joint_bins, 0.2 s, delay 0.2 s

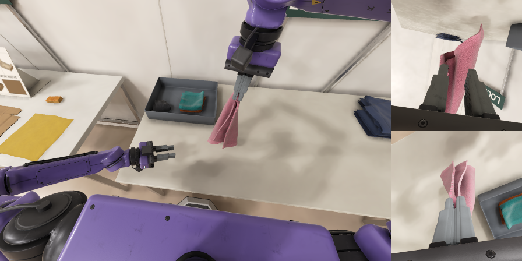R joints 157 21 53 98 4 -105 99, 405 -72 1240, -3 0 -100, 24 97 -1, 3. L joints 56 97 82 142 11 -22 -129, 330 136 971, 36 -90 -26, 93 37 0, 25. Torso joints 783. Base. Head 7 57. Camera 119 9 1485, 54 6 -84, 12 -99 0

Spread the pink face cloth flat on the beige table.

130 129 127 131 125 132 145 0 134 128 117 130 147 131 103 69 128 128 128 128 128 128
